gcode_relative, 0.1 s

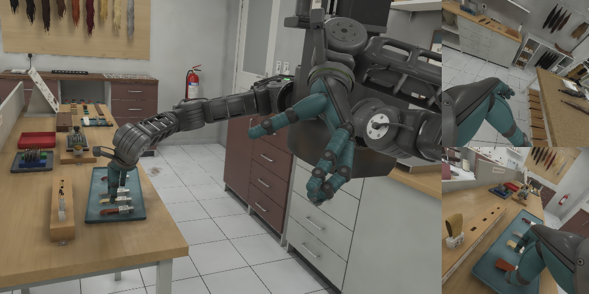R 614 -169 66, 14 0 -99, 0 -100 0, 29, tips 15 16 124, 15 77 126, 6 43 74, -10 40 66. L 453 456 380, 81 1 -59, 25 -91 33, 96, tips 15 12 123, 21 -106 124, 4 -106 125, -13 -107 122. Base. Camera 692 826 512, -36 -89 -28, -93 36 8

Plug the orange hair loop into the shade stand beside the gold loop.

T1 G91 G1 X-7.2 Y-0.3 Z-4.4 A0.3 B3.8 C-0.2 S28.9
